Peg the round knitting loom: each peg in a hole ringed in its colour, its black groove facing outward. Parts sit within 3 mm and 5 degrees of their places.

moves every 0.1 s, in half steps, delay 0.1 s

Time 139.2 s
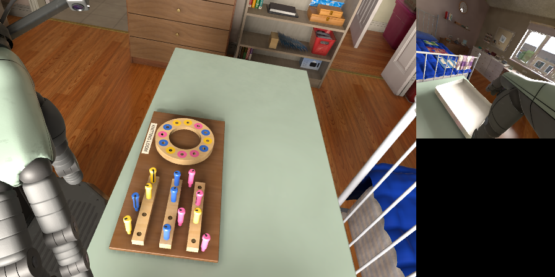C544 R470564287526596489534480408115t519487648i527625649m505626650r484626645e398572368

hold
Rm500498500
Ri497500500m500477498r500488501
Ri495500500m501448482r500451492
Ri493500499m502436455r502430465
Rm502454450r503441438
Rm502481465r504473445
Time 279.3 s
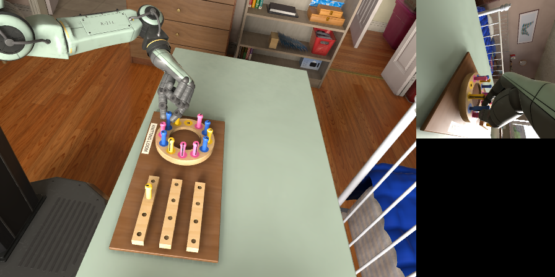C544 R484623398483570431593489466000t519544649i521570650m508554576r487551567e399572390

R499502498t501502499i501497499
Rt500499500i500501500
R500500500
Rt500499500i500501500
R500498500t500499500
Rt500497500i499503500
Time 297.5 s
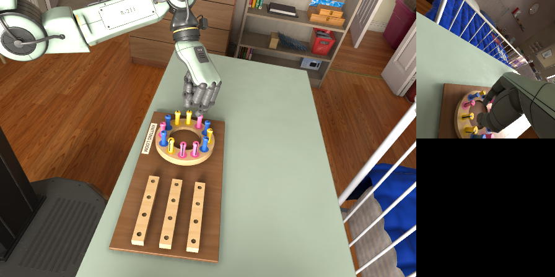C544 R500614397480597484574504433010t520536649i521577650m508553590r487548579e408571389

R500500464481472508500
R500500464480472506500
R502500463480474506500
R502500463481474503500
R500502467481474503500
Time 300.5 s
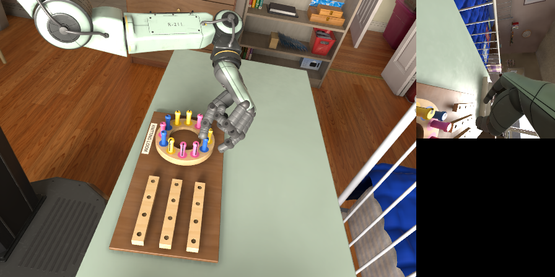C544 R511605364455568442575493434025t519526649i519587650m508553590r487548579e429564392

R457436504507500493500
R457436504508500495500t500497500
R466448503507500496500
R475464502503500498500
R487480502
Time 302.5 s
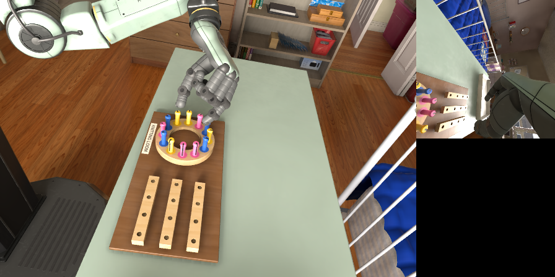C544 R500589366459574447575494434034t519520649i519593650m508552589r487548579e419568390

done
